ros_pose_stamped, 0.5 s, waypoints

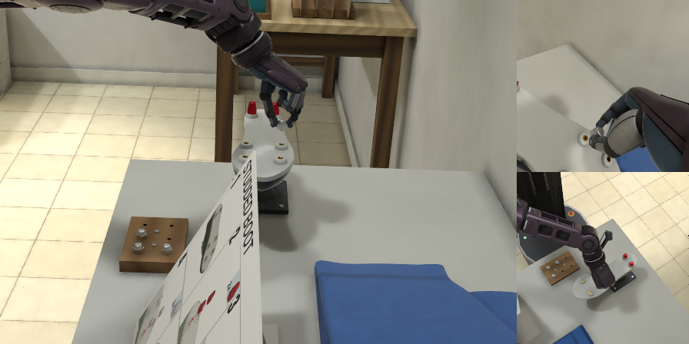R 642 -87 996, 0 0 -100, 100 0 0, 5, tips 13 26 104, 14 50 105, 6 38 52, -9 36 47, -18 35 42. Base. Camera 583 -1344 1499, 2 90 -43, 100 0 4
pose: {position: {x: 0.6421, y: -0.0872, z: 0.9960}, orientation: {x: 0.706, y: 0.709, z: 0.002, w: 0.001}}
gripper: {position: 0.0051}
thumb: {thumb_x: 0.0128, thumb_y: 0.0262, thumb_z: 0.1040}
index: {index_x: 0.0135, index_y: 0.0498, index_z: 0.1053}
middle: {middle_x: 0.0056, middle_y: 0.0381, middle_z: 0.0523}
ring: {ring_x: -0.0086, ring_y: 0.0357, ring_z: 0.0466}
little: {little_x: -0.0182, little_y: 0.0353, little_z: 0.0425}
base: {forward: 0.0000, left: 0.0000, turn_left: 0.000}

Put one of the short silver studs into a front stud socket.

pose: {position: {x: 0.6430, y: -0.0868, z: 0.9751}, orientation: {x: 0.706, y: 0.708, z: -0.002, w: 0.002}}
gripper: {position: 0.0000}
thumb: {thumb_x: 0.0138, thumb_y: 0.0352, thumb_z: 0.1014}
index: {index_x: 0.0150, index_y: 0.0404, index_z: 0.1023}
middle: {middle_x: 0.0056, middle_y: 0.0381, middle_z: 0.0522}
ring: {ring_x: -0.0087, ring_y: 0.0359, ring_z: 0.0464}
little: {little_x: -0.0179, little_y: 0.0353, little_z: 0.0424}
base: {forward: -0.0002, left: -0.0001, turn_left: 0.000}
